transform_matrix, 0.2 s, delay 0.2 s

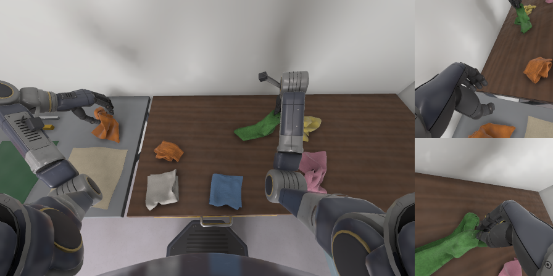R 587 -298 926, -6 5 -100, 78 -62 -8, 0, tips 16 39 125, 22 52 126, 5 50 127, -13 47 121, -27 49 109. L 495 372 1002, 15 -19 -97, -61 75 -25, 40, tips 15 -19 125, 21 -74 126, 4 -75 125, -12 -75 122, -28 -77 109. Base. Head 0 57. Camera 104 1 1471, 54 0 -84, 0 -100 0
right matrix: 0.623 0.780 -0.064 0.587 0.782 -0.621 0.054 -0.298 0.003 -0.084 -0.996 0.926; gripper: 0.000; thumb: 0.016 0.039 0.125; index: 0.022 0.052 0.126; middle: 0.005 0.050 0.127; ring: -0.013 0.047 0.121; little: -0.027 0.049 0.109
left matrix: -0.779 -0.609 0.150 0.495 -0.627 0.754 -0.194 0.372 0.005 -0.245 -0.969 1.002; gripper: 0.040; thumb: 0.015 -0.019 0.125; index: 0.021 -0.074 0.126; middle: 0.004 -0.075 0.125; ring: -0.012 -0.075 0.122; little: -0.028 -0.077 0.109
base: 0.000 0.000 0.000
head: -0.001 1.001

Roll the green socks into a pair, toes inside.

right matrix: 0.616 0.781 -0.100 0.603 0.788 -0.611 0.077 -0.310 -0.001 -0.126 -0.992 0.911; thumb: 0.020 0.081 0.101; index: 0.018 0.029 0.114; middle: 0.005 0.036 0.119
left gripper: 0.039; ring: -0.012 -0.076 0.122; little: -0.028 -0.078 0.109
